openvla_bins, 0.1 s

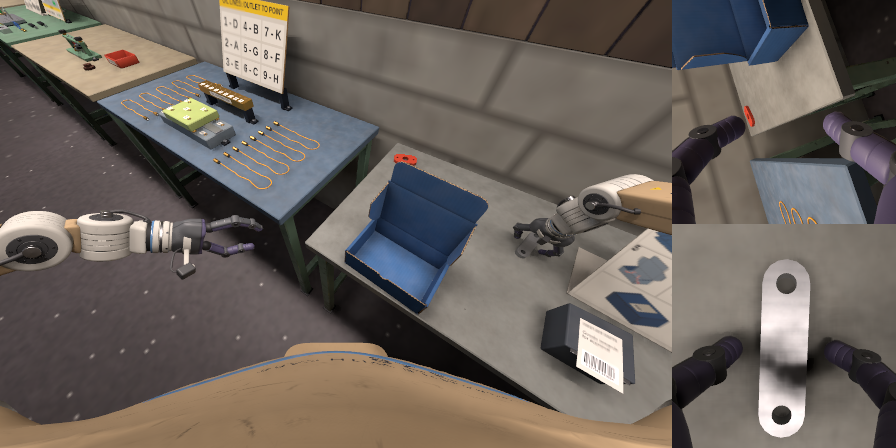R 598 60 689, 29 34 89, 64 62 -45, 56, tips 0 -37 146, 0 36 146. L -193 31 512, 82 4 58, -47 64 61, 54, tips 0 35 146, 0 -35 147. Base. Head 0 54. Camera 1412, 0 -58 -81

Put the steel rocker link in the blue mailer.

128 128 128 128 128 128 93 128 128 128 128 128 128 128 128 128 128 128 128 108 128 128 128 128 128 128 128 128 128 128 128
